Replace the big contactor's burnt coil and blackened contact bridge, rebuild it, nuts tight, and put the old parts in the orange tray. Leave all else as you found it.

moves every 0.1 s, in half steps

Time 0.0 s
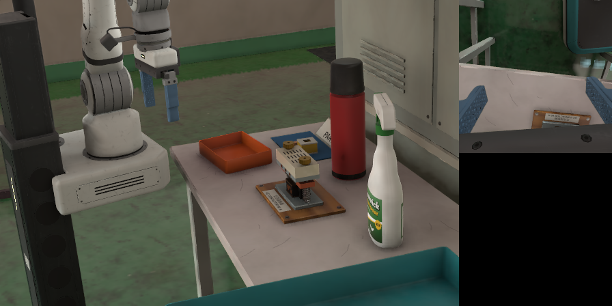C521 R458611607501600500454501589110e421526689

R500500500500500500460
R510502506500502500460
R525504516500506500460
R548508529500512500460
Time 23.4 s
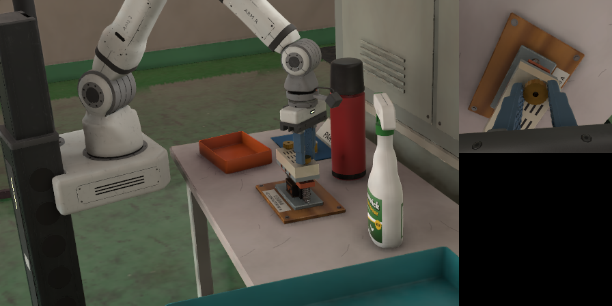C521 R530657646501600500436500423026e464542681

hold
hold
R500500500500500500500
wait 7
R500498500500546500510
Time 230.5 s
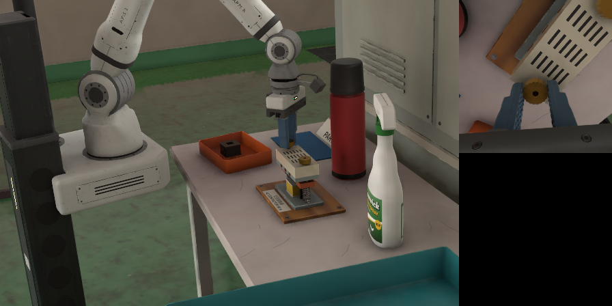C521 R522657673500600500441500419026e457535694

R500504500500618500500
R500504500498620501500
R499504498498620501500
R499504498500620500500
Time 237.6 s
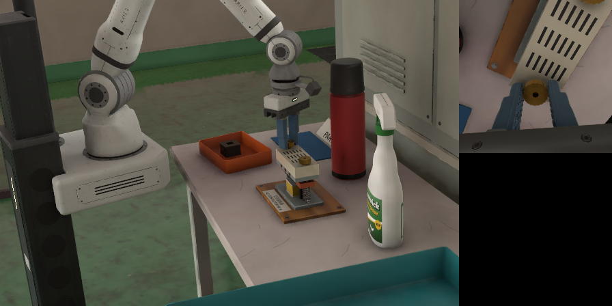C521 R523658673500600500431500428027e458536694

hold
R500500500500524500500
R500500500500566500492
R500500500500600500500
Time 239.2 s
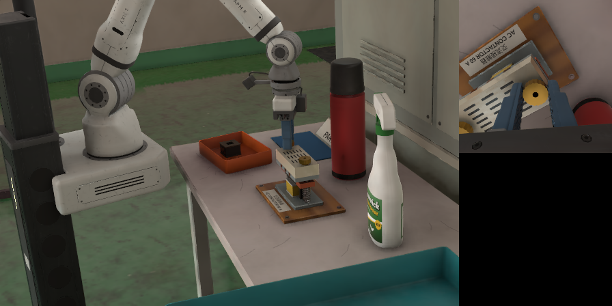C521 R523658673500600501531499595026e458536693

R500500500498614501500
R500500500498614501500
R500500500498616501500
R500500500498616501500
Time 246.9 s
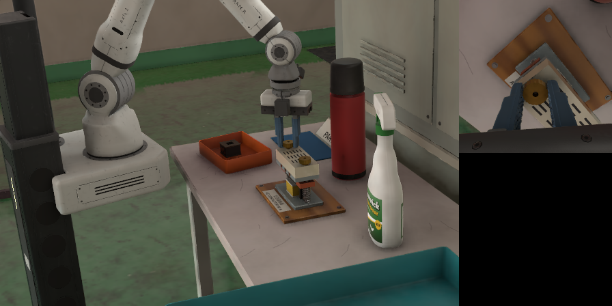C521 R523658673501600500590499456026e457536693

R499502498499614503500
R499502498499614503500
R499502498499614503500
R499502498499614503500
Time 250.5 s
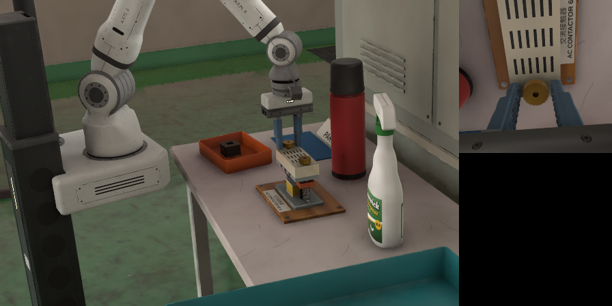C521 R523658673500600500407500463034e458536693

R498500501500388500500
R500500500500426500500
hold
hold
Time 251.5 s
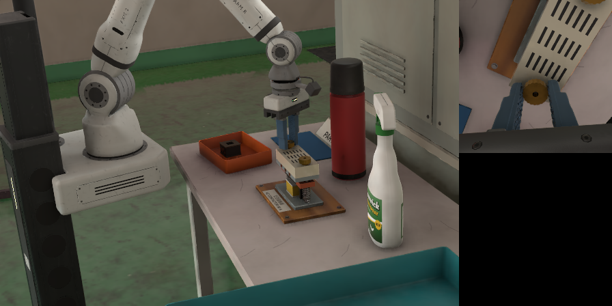C521 R523658673500600500431500428027e458536693

hold
hold
R500500500500508500500
R500500500500544500490
R500500500500582500500
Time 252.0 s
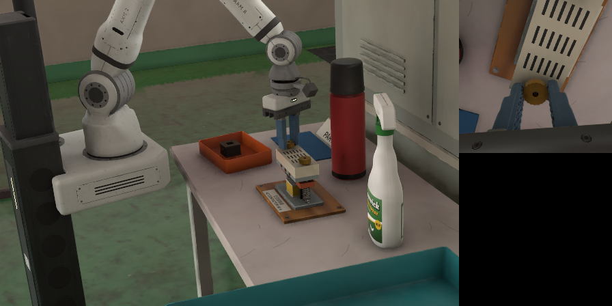C521 R523658673500600500418500442026e458536694

R500500500500606500500
R500500500500610500500
R500500500500612500500
R500500500498612501500
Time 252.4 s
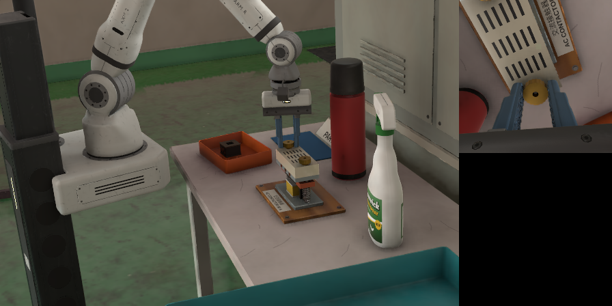C521 R523658673500600500401500516026e458536693

R500502500498612501500
R500502500498610501500
R500502500498610501500
R500502500498612501500
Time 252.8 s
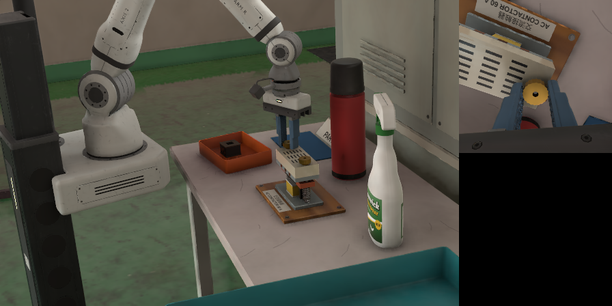C521 R523658673500600500440500580026e458536693

R500502500498612501500
R500502500498612501500
R500502500498610501500
R500502500498610501500
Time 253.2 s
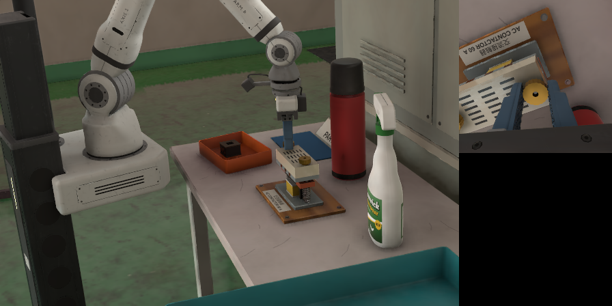C521 R523658673500600501514499599026e458536693

R500502500498612501500
R500502500498612501500
R500502500498612501500
R500502500496610502500
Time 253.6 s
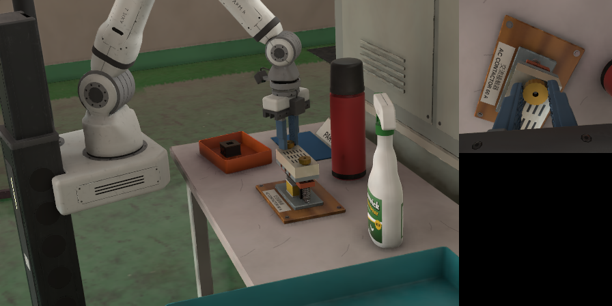C521 R523658673501600501580499560026e458536693

R500502500496610502500
R500502500499610503500
R500502500499612503500
R500502500499612503500
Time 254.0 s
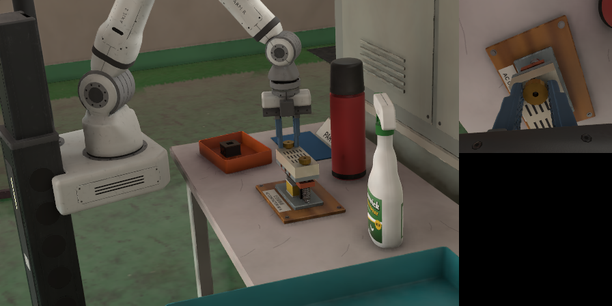C521 R523658673501600500599499487026e458536693

R500502500499612503500
R500502500499612503500
R500502500499612503500
R500502500501610502500
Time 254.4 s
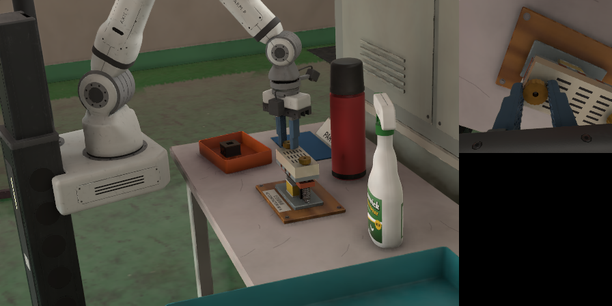C521 R523658673501600500561500421026e458536693

R500502500500610500500
R500502500500604500500
R500502500500570500500
hold
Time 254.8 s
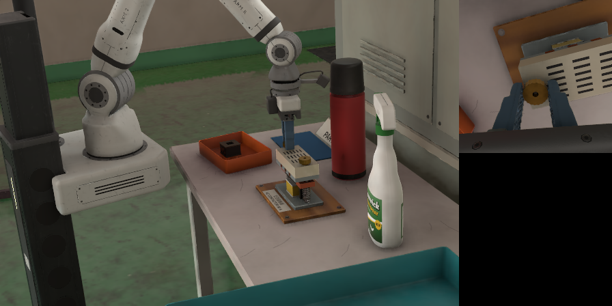C521 R523658673500600500507500400026e458536693

hold
hold
R500502500500480500510
R500502500501456502507
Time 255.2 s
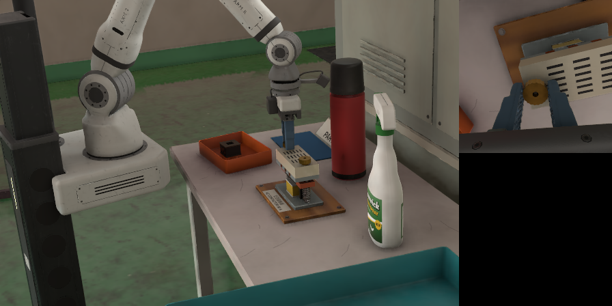C521 R523658673500600500514500401030e458536693

R500502500501422502500
R500500500500398500500
R500498500500384500500
R500498500500380500500
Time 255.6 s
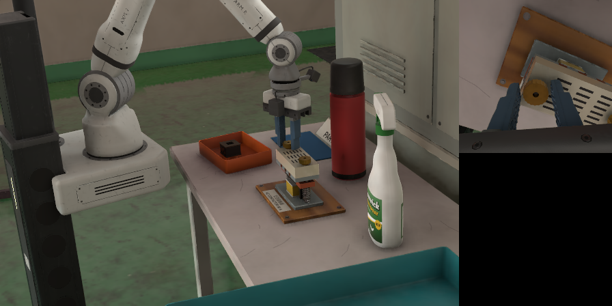C521 R523658673500600500575500434033e458536693

R500500500503380501500
R499500498503380501500
R499500498500380500500
R500500500500380500500
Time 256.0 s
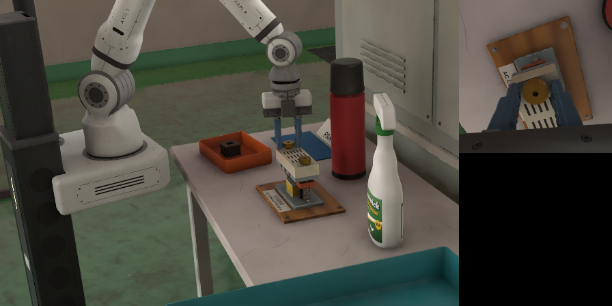C521 R523659673500600500599500512033e458536693

R499498503500380500500
R500498500503380501500
R500500500501380502500
R500500500500382500500
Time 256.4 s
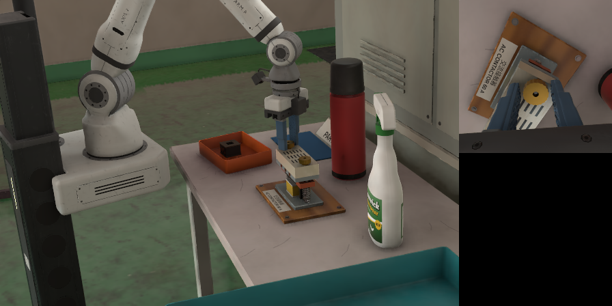C521 R523658673500600500557500582033e458536693

R500500500500382500500
R499498498502380499500
R499500498501380502500
R500500500501380502500
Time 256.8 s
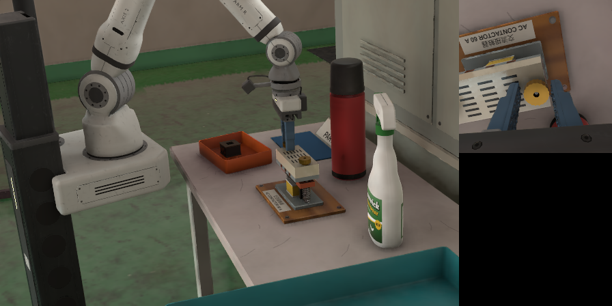C521 R522658673500600500478500598033e458536693

R501500502500380500500
R500500500502380499500
R500498500500380500500
R500498500500382500500
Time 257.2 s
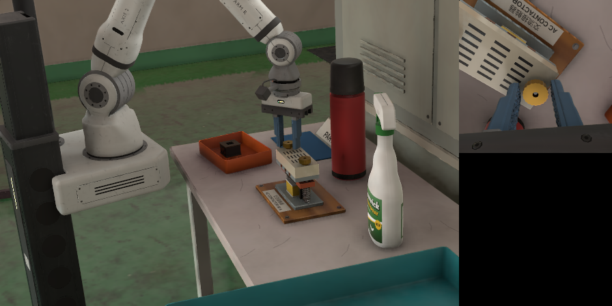C521 R523658673500600500413500548033e458536693

R500500500500380500500
R500500500501380502500
R500500500501380502500
R500500500502382499500
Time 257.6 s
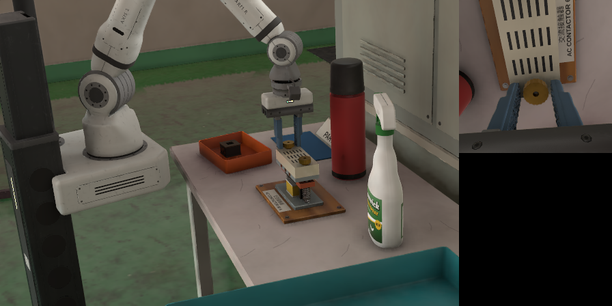C521 R523658673500600500405500468033e458536693

R499500498502380499500
R499498498500388500500
R501500502500426500500
hold
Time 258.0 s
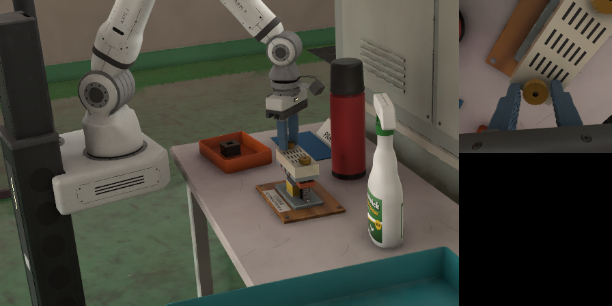C521 R523658673500600500443500418033e458536693

R498500501
hold
R500498500500500500500
hold
R500500500500500500485
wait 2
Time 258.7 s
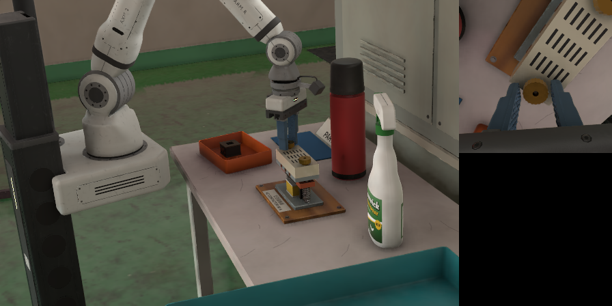C521 R523658673500600500443500418033e458536693

hold
hold
hold
hold
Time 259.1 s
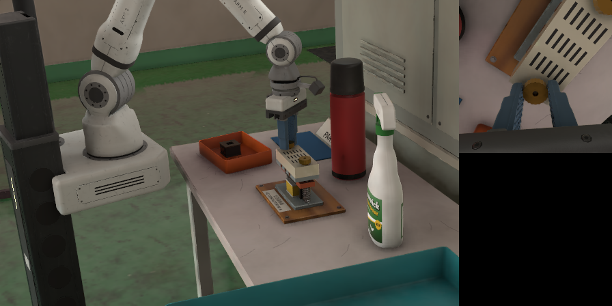C521 R522658673500600500443500418026e458536693

hold
R500500500500524500500
R500500500500566500490
R500500500500600500500
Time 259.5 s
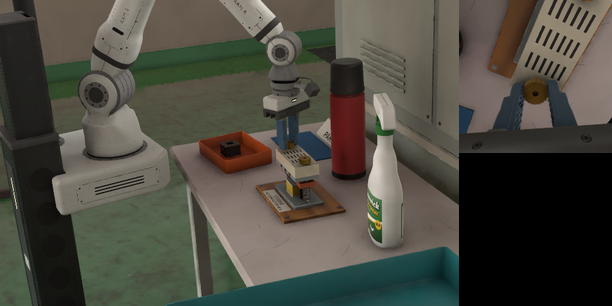C521 R523658673500600500422500437026e458536693

R500500500500614500500
R500500500498614501500
R499500498498614501500
R499500498498614501500
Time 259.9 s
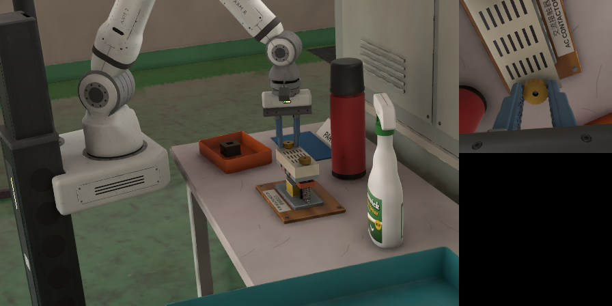C521 R523658673500600501401500512026e458536693

R499500498498616501500
R499500498498616501500
R499500498498614501500
R499500498498614501500
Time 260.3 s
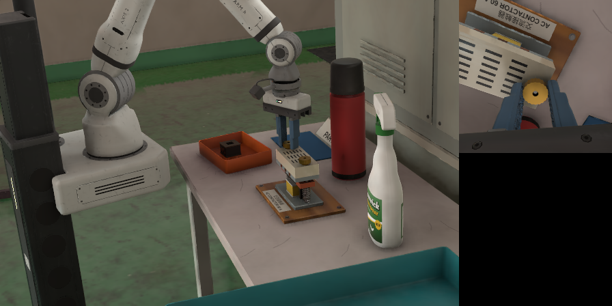C521 R523658673501600501440500580026e458536693

R499500498498614501500
R497500499498614501500
R497500499498614501500
R497500499498616501500
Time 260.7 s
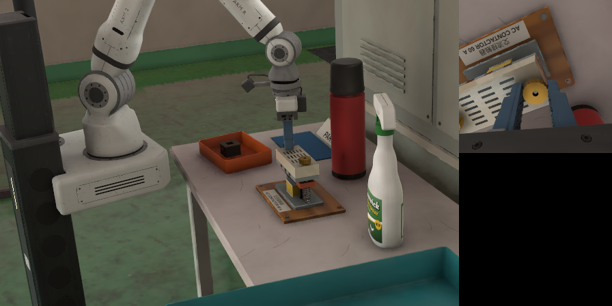C521 R523658673501600501516499599026e458536693

R497500499499616503500
R498500501499614503500
R498500501499614503500
R498500501499614503500
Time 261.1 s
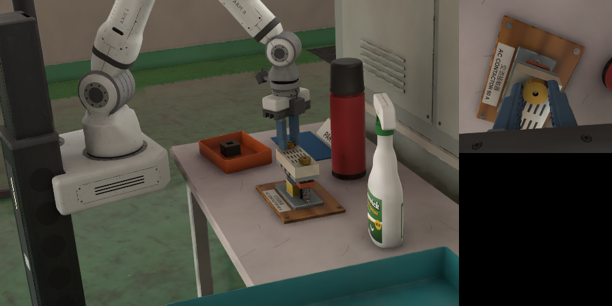C521 R523658673501600500582499557026e458536693

R498500501499616503500
R498500501499616503500
R498500501499614503500
R498500501499614503500
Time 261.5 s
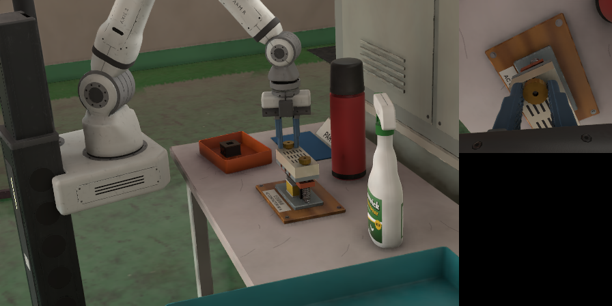C521 R523658673501600500598499481026e458536693

R498500501499614503500
R500500500499616503500
R500500500499616503500
R500500500499614503500
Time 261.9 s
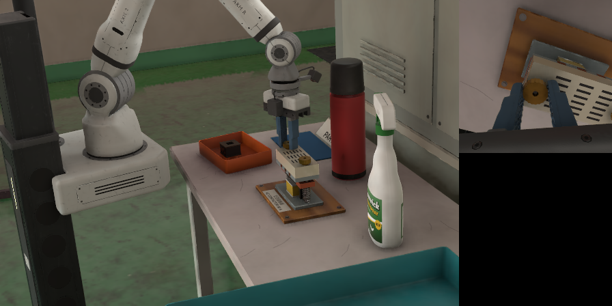C521 R522658673501600500554499416026e458536693

R500500500501614502500
R500500500500590500500
R500500500500548500500
hold
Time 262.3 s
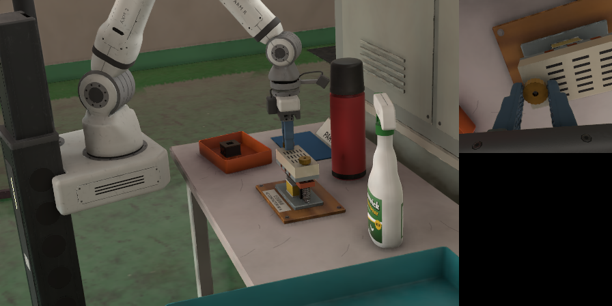C521 R522658673500600500506500400026e458536693

R500500500500502500500
hold
hold
R500500500500480500510
R500500500501458502508
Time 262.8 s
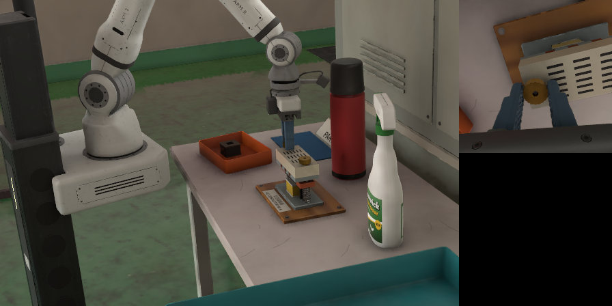C521 R522658673500600500515500401026e458536693

R500500500501430502500
R500500500500410500500
R500500500502398499500
R500500500503396501500
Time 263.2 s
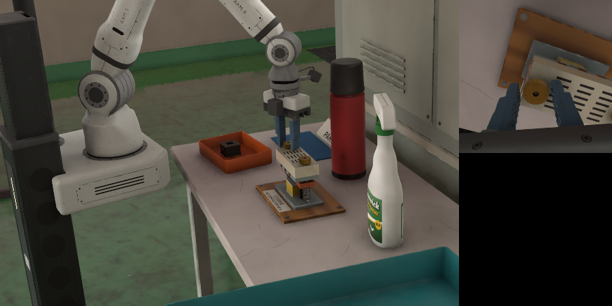C521 R522659673500600500570500428034e458536693

R500500500501396502500
R500500500500396500500
R500500500500396500500
R500500500500396500500
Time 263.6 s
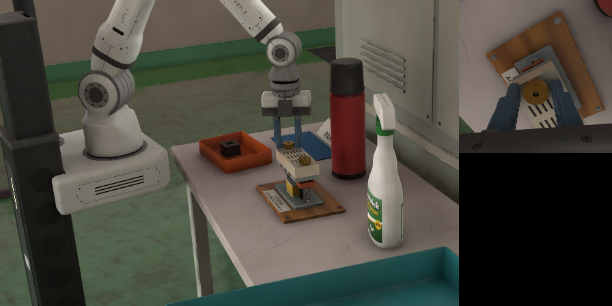C521 R523659673500600500600500493034e458536693

R500500500500396500500
R500498500503396501500
R499498498501396502500
R500500500500396500500
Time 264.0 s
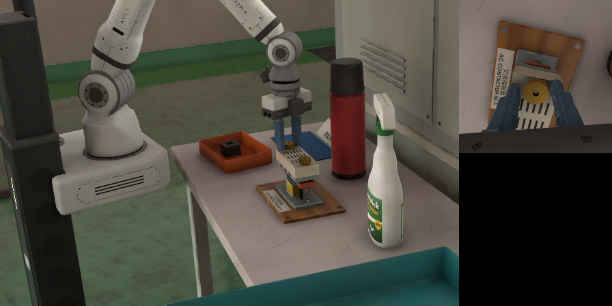C521 R523659673500600500579500561034e458536693

R499500503500396500500
R500500500500404500500
R501500497501438502500
R500500500500474500500
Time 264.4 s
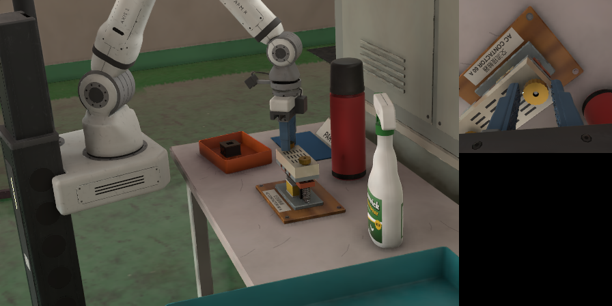C521 R523659673500600500536500593034e458536693

hold
R498500501500500500500
hold
R502500499500500500485
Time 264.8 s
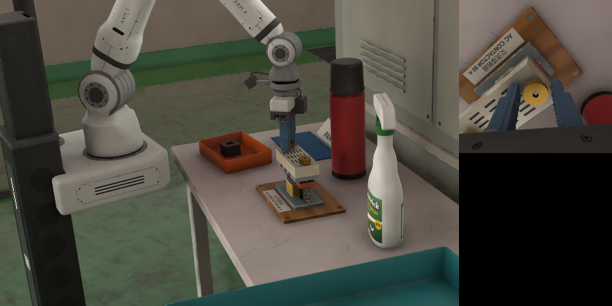C521 R522659673500600500535500594034e458536693

hold
hold
hold
R500500500500508500500
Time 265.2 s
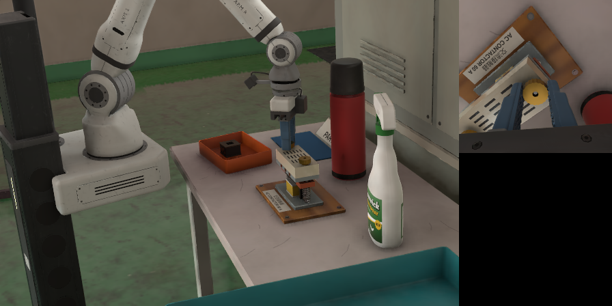C521 R523659673500600500535500594026e458536693

R500500500500544500500
R500500500500584500490
R500500500500606500500
R500500500500610500500
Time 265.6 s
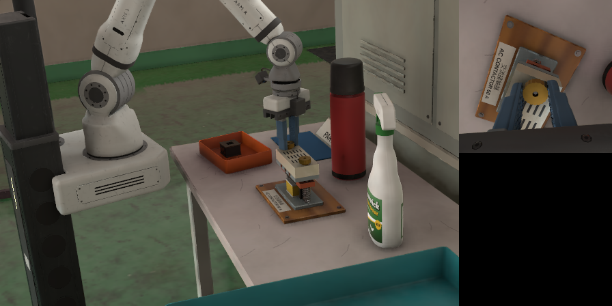C521 R523659673500600500580500560026e458536693

R500500500500610500500
R500500500500608500500
R500500500500474500500
hold
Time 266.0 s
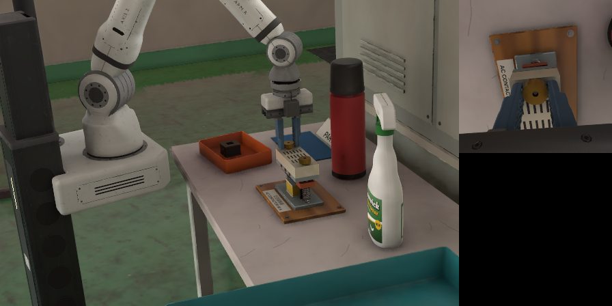C521 R523659673500600500593500536026e458536693

hold
hold
hold
R500500500500518500500
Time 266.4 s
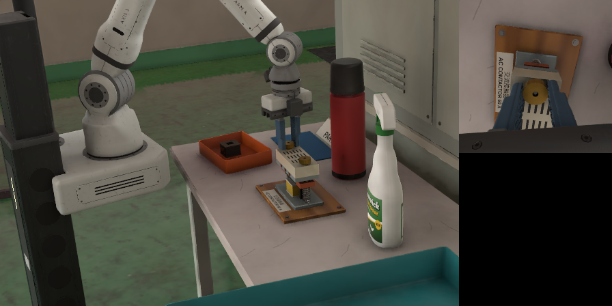C521 R523659673500600500589500545026e458536693

R500500500500536500500
R500500500500548500500
R500500500500548500500
R500500500500532500500
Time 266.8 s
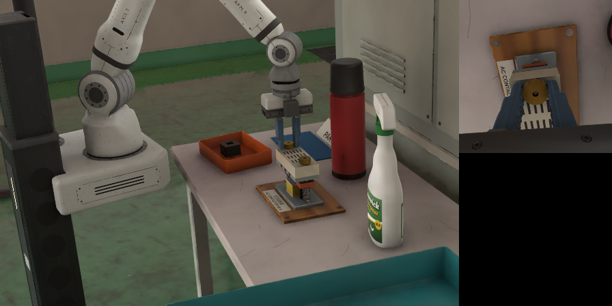C521 R523659673500600501598500518026e458536693

R500500500500516500500
hold
hold
R500500500500504500510
